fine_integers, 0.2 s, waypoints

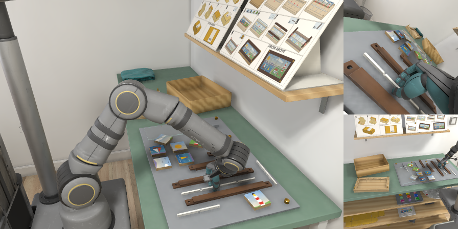R 456 38 20, 0 -1 -100, -2 100 -1, 13, tips 13 26 105, 18 52 105, 3 52 105. Base. Camera 185 -592 631, 19 87 -45, 97 -23 -3
45640,3843,2026,280,-31412,90,1338,1274,2622,10459,1774,5220,10524,346,5220,10513,0,0,0

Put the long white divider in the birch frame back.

45640,3823,2002,280,-31409,66,1009,1265,2957,10464,1773,4979,10527,347,4973,10512,1,8,0
